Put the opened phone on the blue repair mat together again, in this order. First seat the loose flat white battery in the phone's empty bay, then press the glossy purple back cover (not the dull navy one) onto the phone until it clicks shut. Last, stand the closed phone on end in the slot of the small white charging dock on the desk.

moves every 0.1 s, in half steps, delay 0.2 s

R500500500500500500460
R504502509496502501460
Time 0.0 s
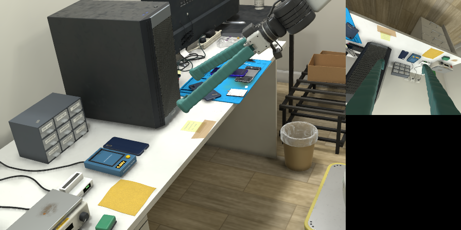C528 R493665602423560520478504403190e680555640

R508504525490508502460
R518508551480516504500
R527514580471524507460
R532514599463530510460
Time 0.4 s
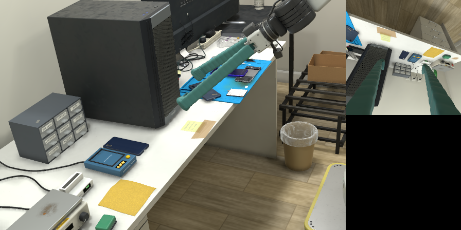C528 R495666607423560520472495404182e683555642

R535518607459532510460
R536520610459536510460
R537520612459538510460
R534520611461540509460
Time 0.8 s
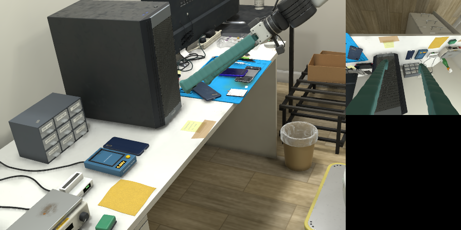C528 R502670630422560518453464419146e697556646

R536518608461540511460
R534520605463540510466
R534518605463540510500
R531518602463540510500
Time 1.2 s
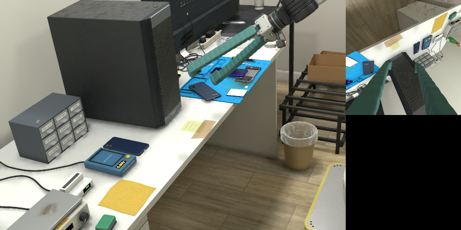C528 R510674653422560520440438450110e708557645

R530518600466540511500
R532518599468540510500
R531516597466542511500
R531516597466542511500
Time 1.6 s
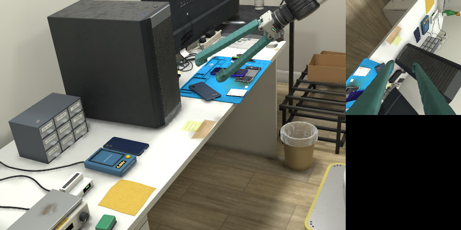C528 R517678675423559524437423487094e712558639

R532516599466540511500
R532516599466540513500
R532516599466540513500
R532514599466540513500
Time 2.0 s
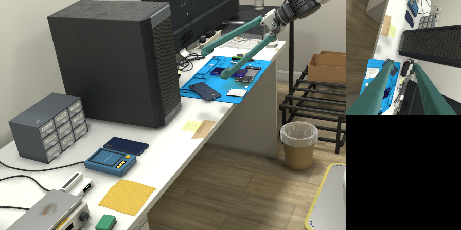C528 R523682696424559528447419526094e711558634

R532510599466542513500
R533510601467542515500
R533508601467540515500
R533508603468540517500
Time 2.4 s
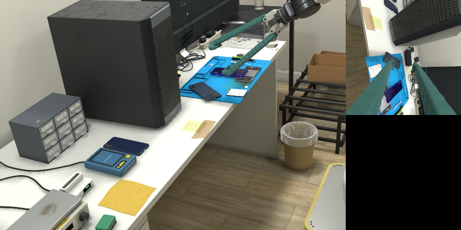C528 R530686716426558533469426560094e705557631

R534506605468540517500
R535506607466538517500
R536508608465538520500
R532516605463542521500
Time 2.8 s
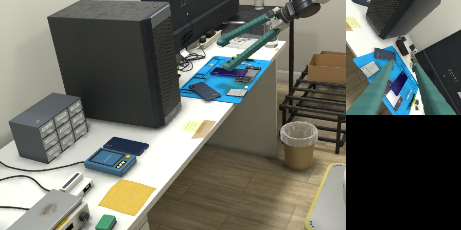C528 R536690737427558537497443582094e696556632

R525532591460540520500
R516550569458538518500
R504572543455534517500
R496576519459526516500
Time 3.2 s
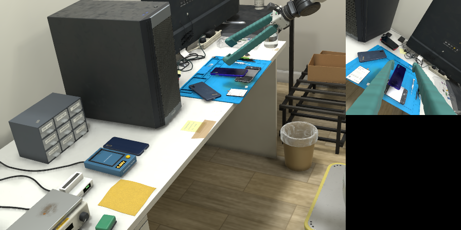C528 R542698756429559538528474592094e685555641

R494562507469518510500
R496538501481512505500
R498516501
hold
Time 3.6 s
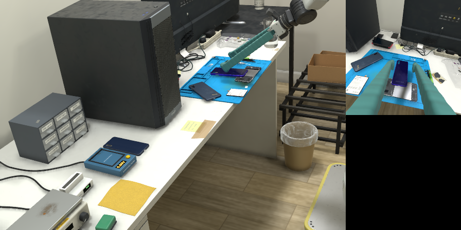C528 R541711758429561534542499591094e675556652

R500500500
hold
R500502500
R499506498
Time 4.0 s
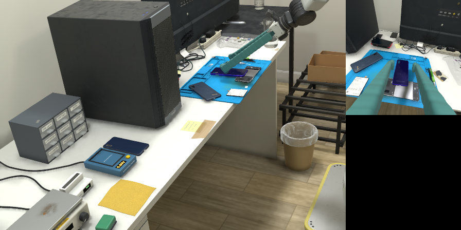C528 R541712759429562534543500590094e675556653

R499510498
R499512498
R497512499
R497512499
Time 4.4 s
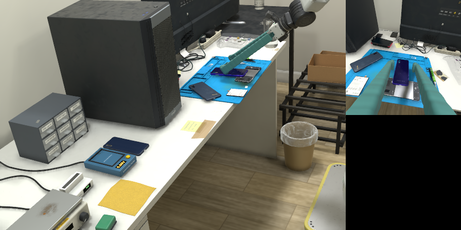C528 R541713758429562534543500590094e674556654

R499510498
R499510498
R499510498
R499508498
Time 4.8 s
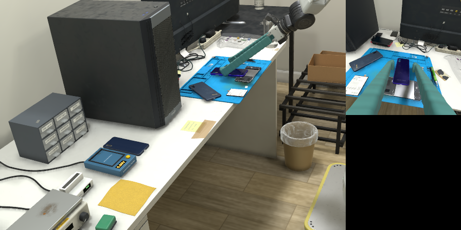C528 R541716758429561534543499590094e672556656

R499506498
R500508500
R500508500
R498508501
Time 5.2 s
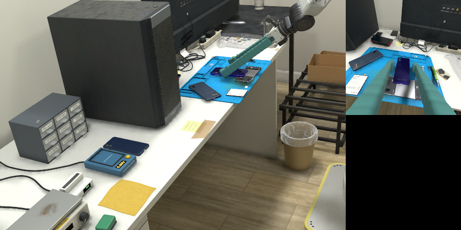C528 R541718758429562534543499590094e671556657

R498508501
R500508500
R500500500
hold
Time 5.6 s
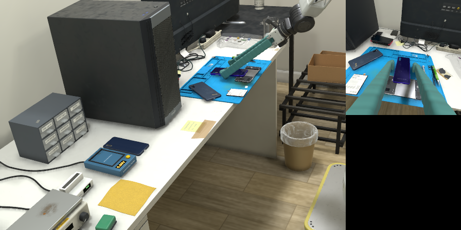C528 R540719758428561534543500590094e670557658

hold
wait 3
R500502500500500500500
R500504500500500500474
R500506500
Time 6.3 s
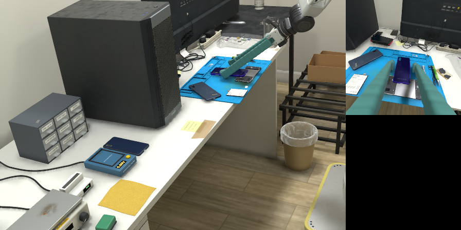C528 R540719758429562534543500590094e671557658

hold
hold
hold
hold
